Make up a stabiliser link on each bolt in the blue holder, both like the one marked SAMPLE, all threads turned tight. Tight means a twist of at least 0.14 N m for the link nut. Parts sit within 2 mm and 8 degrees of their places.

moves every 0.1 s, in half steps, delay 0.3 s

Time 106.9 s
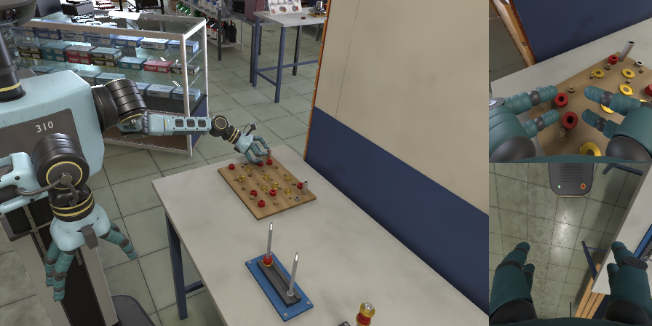C534 R440628353500600500574500567112t519434631i519566631m481566631r481434631e373585319 L531686534586550489488500401030t519523609i519477609m481477609r481523609e416641509

L499522498
L499528498
L498528501
L498526501
L498520501
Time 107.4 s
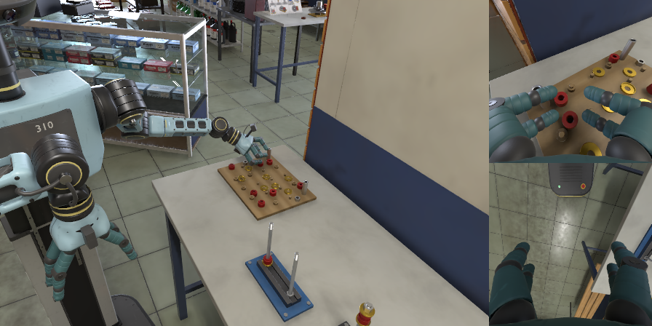C534 R440628353500600500574500567112t519434631i519566631m481566631r481434631e373585319 L531689534586550490488500401030t519523609i519477609m481477609r481523609e417643508

L497514499
hold
hold
hold
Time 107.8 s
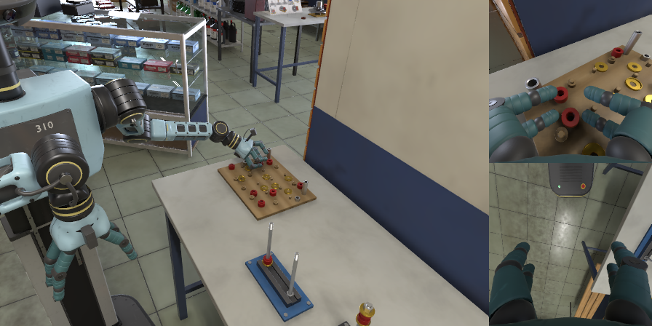C534 R440628353500600500574500567112t519434631i519566631m481566631r481434631e373585319 L532692534586550490488500401030t519523609i519477609m481477609r481523609e418644507

Lt500495500i500505500m500505500r500495500
hold
Lt500495500i500505500m500505500r500495500
Lt500499500i500503499m500503499r500497499
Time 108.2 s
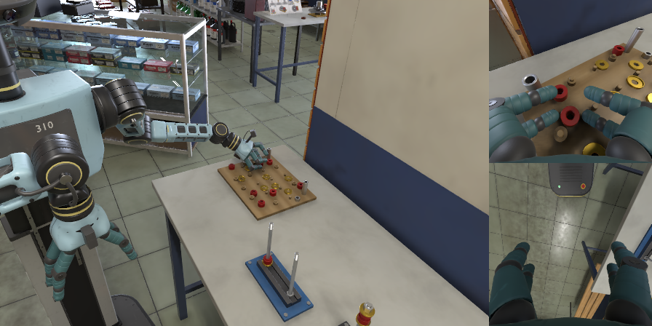C534 R440628353500600500574500567112t519434631i519566631m481566631r481434631e373585319 L532693534586550490488500401029t519522609i519477609m481478609r481523609e419645506

Lt500496497i500506496m500507496r500493496
Lt500494496i500510494m500510493r500489493
Lt500495497i500508495m500509494r500491494
Lt500498499i500503498m500507496r500493495
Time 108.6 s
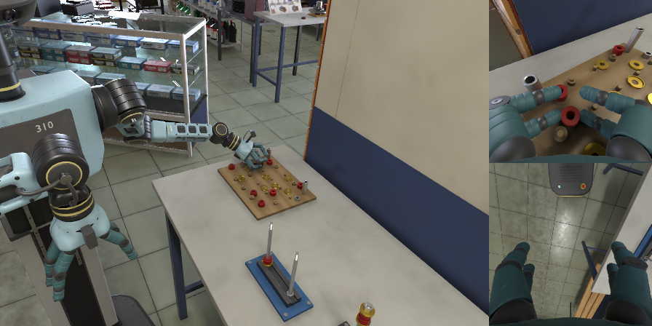C534 R440628353500600500574500567112t519434631i519566631m481566631r481434631e373585319 L532693534586550490488500401020t519518609i519482609m481481609r481519609e419645506

Lt500503503i500494505m500500502r500499501
hold
Lm500501501
hold
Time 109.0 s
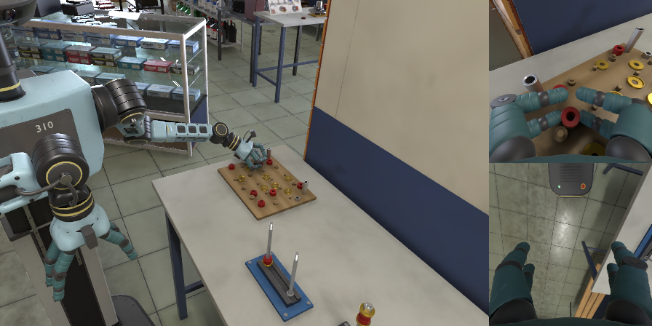C534 R440628353500600500574500567112t519434631i519566631m481566631r481434631e373585319 L532693534586550490488500401009t519514606i519489605m481482608r481518608e419645506

hold
L497484499m500503499
L500468496r500497499
L509452480
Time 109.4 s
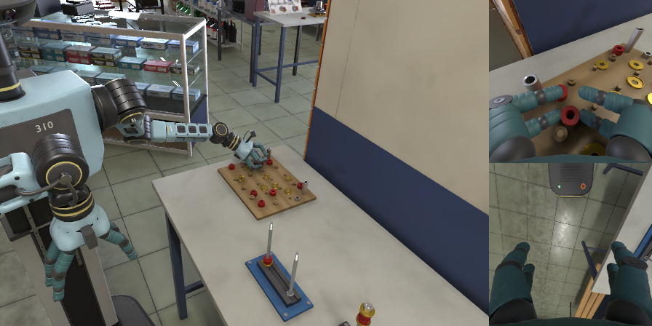C534 R440628353500600500574500567112t519434631i519566631m481566631r481434631e373585319 L532693534586550490488500401017t519517609i519483609m481481610r481518610e419645506

L520444457m500503499
L534438426m500504498e495480518
L544436398r500496498e503502501
L551434375e513526480
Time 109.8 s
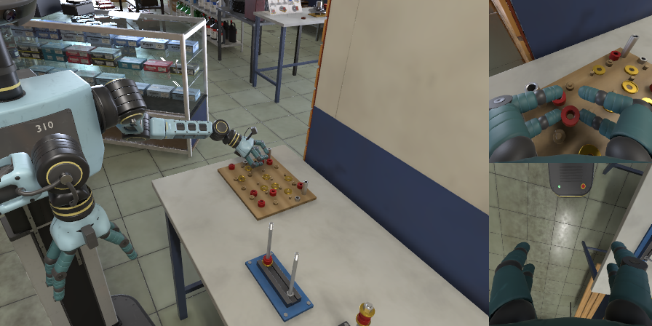C534 R440628353500600500574500567112t519434631i519566631m481566631r481434631e373585319 L533688532586550490488500401017t519517609i519483609m481482610r481518610e417642509

L554432361501498497500e525542465
L550432352m500504497e532552454
L544432346r500496497
L536432344
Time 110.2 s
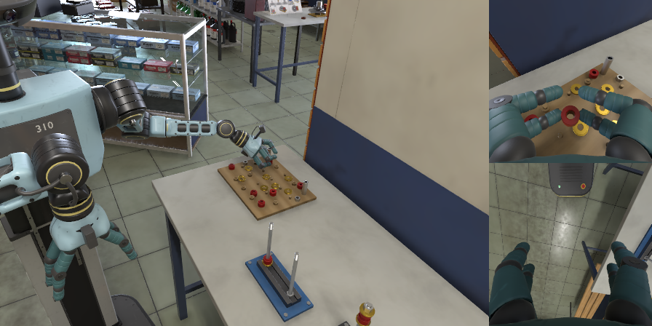C534 R440628353500600500574500567112t519434631i519566631m481566631r481434631e373586319 L540679517586551490488500401017t519517609i519483609m481482610r481518610e417642509

L527434341m500504497r500495497
L518436339m500505497r500495497
L508438338e550544430
L497440336e549538428
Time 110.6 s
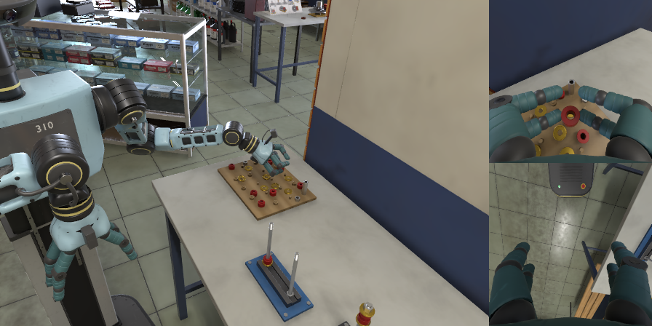C534 R440628353500600500574500567112t519434631i519566631m481566631r481434631e373585319 L547668489586550491489500401017t519517609i519483609m481482609r481518610e424653498

L487442335e548534427
L477444334e545530422
L469446335499498498500r500494497e543526418
L460450336e539520416
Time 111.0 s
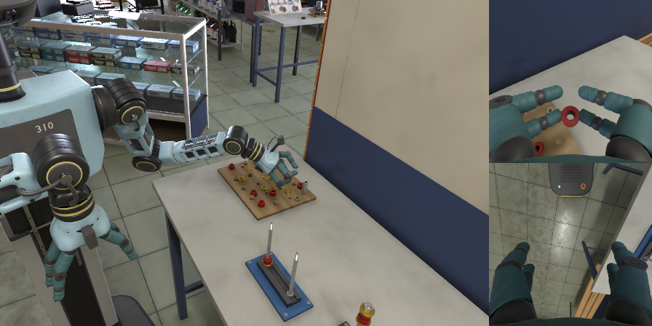C534 R440628353500600500574500567112t519434631i519566631m481566631r481434631e373585319 L549661466586550491489501401017t519517609i519483609m481482609r481518609e430658489

L450452340m500506497e535516414
L445460350r500494496e527512416
L444466363e521510421
L446476382e513506430
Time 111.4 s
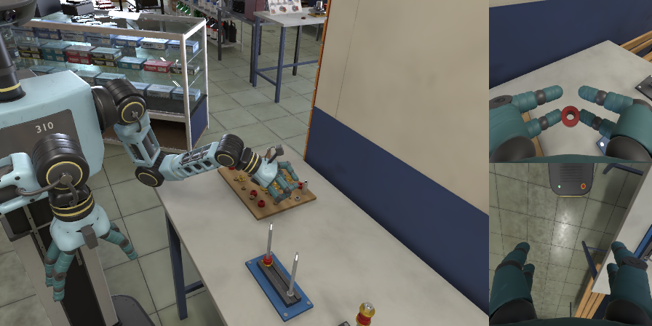C534 R440628353500600500574500567112t519434631i519566631m481566631r481434631e373585319 L544653440586550492490501400017t519517609i519483609m481482609r481518609e437663477

L451484401e506504442
L460496426e498502459
L469506448
L482508471
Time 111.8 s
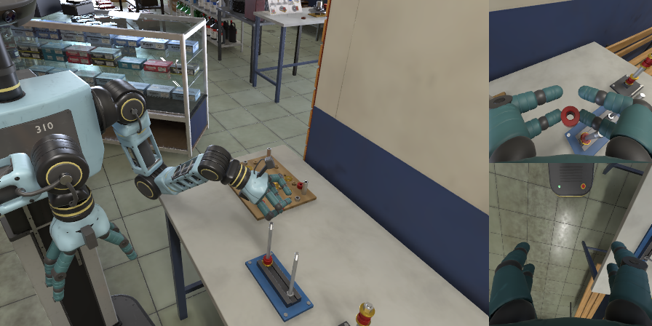C534 R440628353500600500574500567112t519434631i519566631m481566631r481434631e373585319 L535648417586550492491501400017t519517609i519483609m481482609r481518609e440665462

Lm500507497
hold
L497500499
Lr500493497
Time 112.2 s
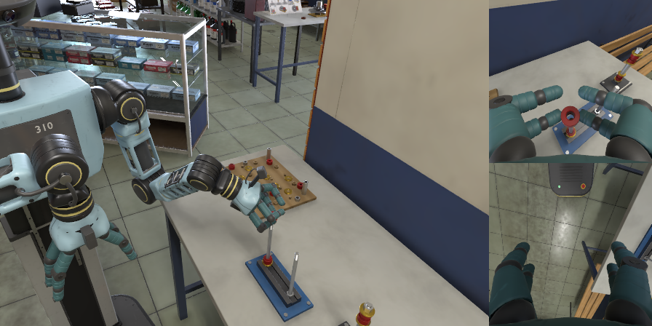C534 R440628353500600500574500567112t519434631i519566631m481566631r481434631e373585319 L532649411587549492490500400017t519517609i519483609m481482609r481518609e439665459

Lr500493496
Lm500507496
hold
hold
L497500502
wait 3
L498502501r500492496
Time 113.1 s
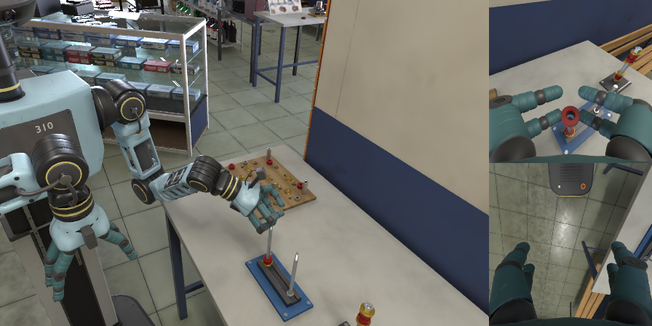C534 R440628353500600500574500567112t519434631i519566631m481566631r481434631e373585319 L532649410586550491490500400017t519517609i519483609m481482610r481518609e439665459

L499506503m500508495
L499510503
L497510502
L497510502
L498510501
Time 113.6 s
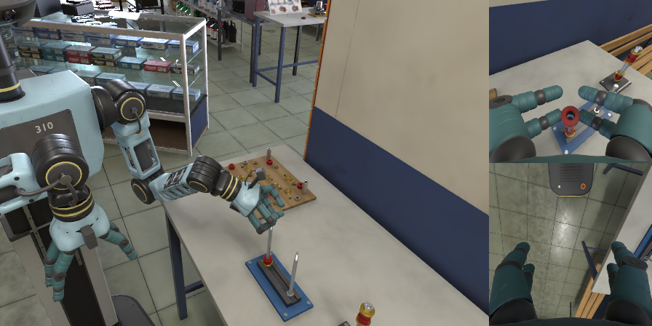C534 R440628353500600500574500567112t519434631i519566631m481566631r481434631e373585319 L532650411586550491490500400017t519517609i519483609m481482610r481517609e438665459

L498514501
L498522501
L496532500
L496544500
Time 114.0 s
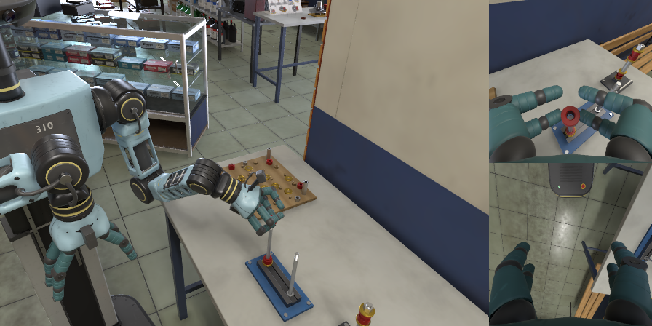C534 R440628353500600500574500567112t519434631i519566631m481566631r481434631e373585319 L532652411586550491490500400017t519517609i519483609m481483609r481518609e437666460

L497556499m500508495e480500517
L498568501e480500520
L498578501r500491495e478500521
L497584502e476500518
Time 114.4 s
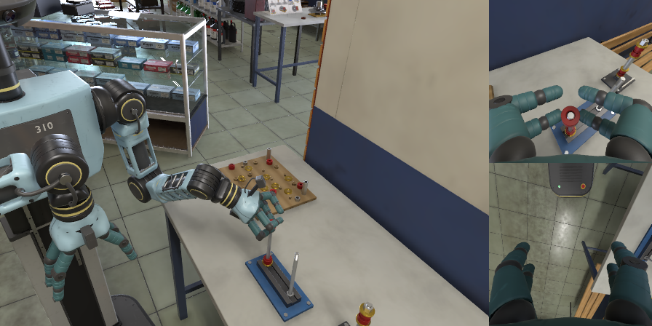C534 R440628353500600500574500567112t519434631i519566631m481566631r481434631e373585319 L532656411586550492490500400017t519517609i519483609m481483609r481518609e435666461

L497584502498500501500e478498514
L497578502
L497566502
L497554502
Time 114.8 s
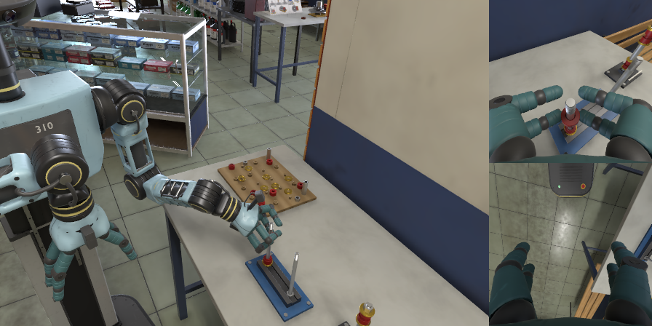C534 R440628353500600500574500567112t519434631i519566631m481566631r481434631e373585319 L532668411587549492490500400017t519517609i519483609m481483609r481517609e431666464

L497540499
L497528499t500506500i500494500m500503496r500497496
Lt500508500i500492500m500500496r500500496
L498508501m500499496r500501496
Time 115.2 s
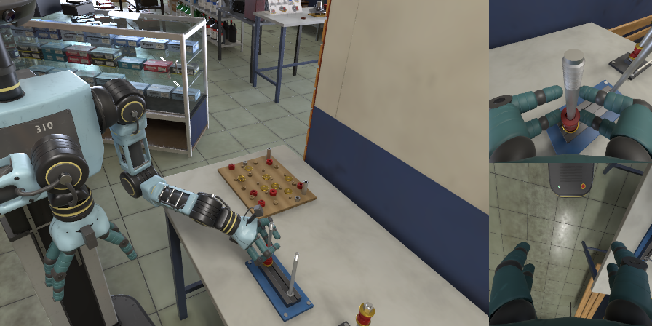C534 R440628353500600500574500567112t519434631i519566631m481566631r481434631e373585319 L532679411586550492490500400017t519517609i519483609m481483609r481517609e428666466

Lm500498497r500502497
Lm500497499r500502499
Lm500497500r500503500
Lm500496502r500504502
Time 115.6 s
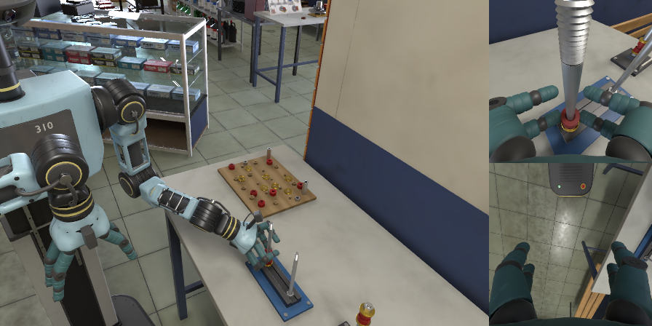C534 R440628353500600500574500567112t519434631i519566631m481566631r481434631e373585319 L532683411586550491490500400031t519524609i519476609m481481607r481519607e427666466

Lm500497503r500504503
Lm500497503
hold
hold
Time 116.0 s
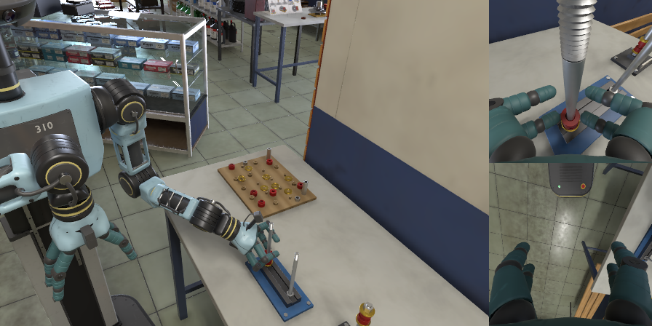C534 R440628353500600500574500567112t519434631i519566631m481566631r481434631e373585319 L532683411586550491490500400033t519525609i519475609m481478606r481522606e427666466

L481492503
L463488505
L438480506e457494518
L419472511e442490525
L403464526501502502500e431482544
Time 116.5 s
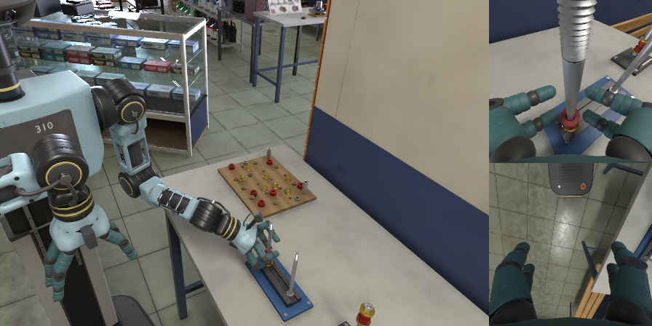C534 R440628353500600500574500567112t519434631i519566631m481566631r481434631e373585319 L531683411586550491490500400033t519525609i519475609m481476609r481524609e427666466

L406458550500506504500e429474564
L455462586502512511500e467470590
L515472616504516514500e517464612
L567482635505520516500e561458625
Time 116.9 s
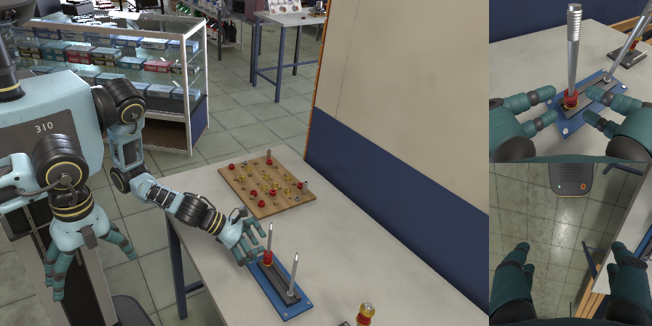C534 R440628353500600500574500567112t519434631i519566631m481566631r481434631e373585319 L520679412586550491490500401033t519525609i519475609m481475609r481524609e418664470

L595490641504522517500e581446627
L606494644504522517500e585434622
L605498646504520517500e582420614
L600500650502520515500e576410604
